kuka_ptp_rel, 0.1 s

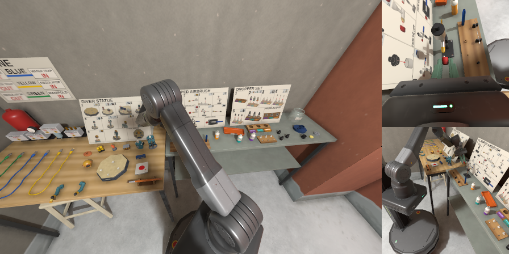R joints -78 59 66 -39 82 -36, 357 511 103, 54 -45 -71, -73 -67 -13, 15. Torso joints 433. Base. Head 36 42. Camera -103 53 681, 60 44 -67, 59 -80 0

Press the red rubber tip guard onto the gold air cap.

PTP_REL {A1 0.18, A2 -0.07, A3 0.17, A4 -0.10, A5 -0.17, A6 -0.05}
GRIP(0.0)
